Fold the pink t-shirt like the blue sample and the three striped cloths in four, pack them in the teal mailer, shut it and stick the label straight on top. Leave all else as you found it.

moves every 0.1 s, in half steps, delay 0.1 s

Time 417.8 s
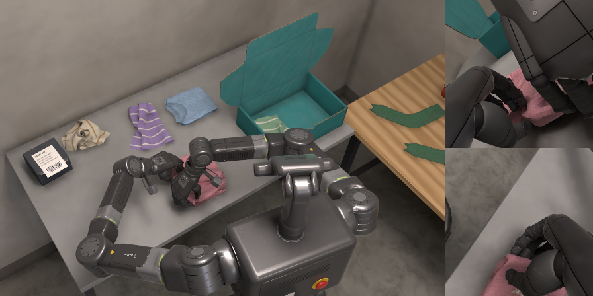C553 R486881479519597514421523444035t515522624i521573624m504572624r487570622l472572609e570831499 L470881503519597513423523441034t515478624i521428625m504429625r487430622l473429609e426837409

R503496499488500514500t500498501i500501501 L504496500489500515500t500502500i499499500
R502498501491500511500t500501501i500498501r500501500 L503496499491500511500r500499500l500498500
R503496499494500509500 L503496499494500509500t500499500
Rt500501500i500499500m500499500
hold
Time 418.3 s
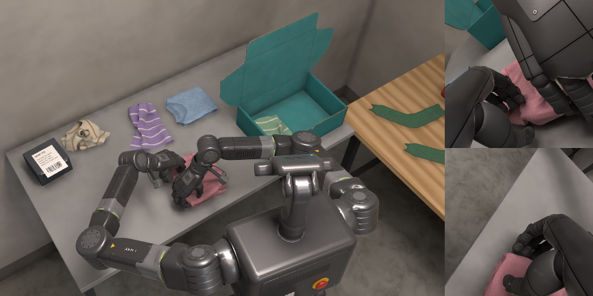C553 R486880479512599508419514443034t515522625i521571626m504571625r488571622l472573609e575834500 L469881503511599508421514440034t515478624i521429625m504429625r487428622l473427609e425834412

hold
R503494499 L503492499
R503486499499500502500e500488504 L503484499499500502500
R503472499498500504500 L501472498
R504460500498502504500 L501460498498500504500
R507450499496502505500 L502450501496498505500e493470508
